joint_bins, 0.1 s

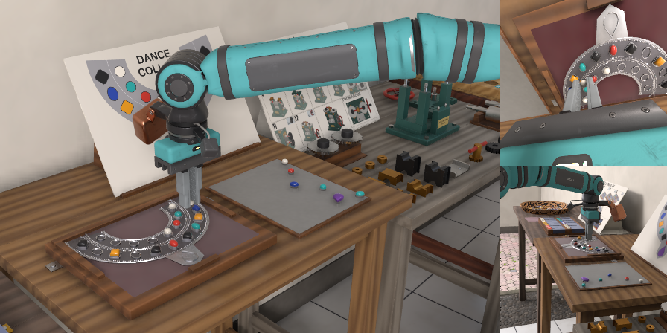R joints -19 20 81 0 79 39, 812 254 899, 0 -1 -100, 34 94 0, 12. Camera 255 1126 1450, 40 -81 -43, -89 -45 1

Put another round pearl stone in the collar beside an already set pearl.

125 132 123 128 129 131 0
